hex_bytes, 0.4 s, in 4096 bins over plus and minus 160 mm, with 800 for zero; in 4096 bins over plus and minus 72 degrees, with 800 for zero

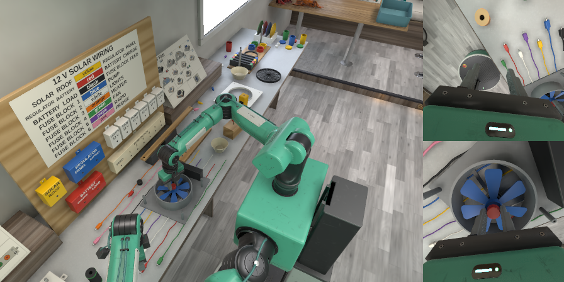R -169 1079 799, 0 100 0, 74 0 68, 27. L -232 952 403, 0 100 -1, -37 1 93, 56. Base. Camera 1160, 1 70 71, 100 -1 0

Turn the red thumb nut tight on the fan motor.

7F68007FC8017FFC10CD28008008008008008007CF800800800
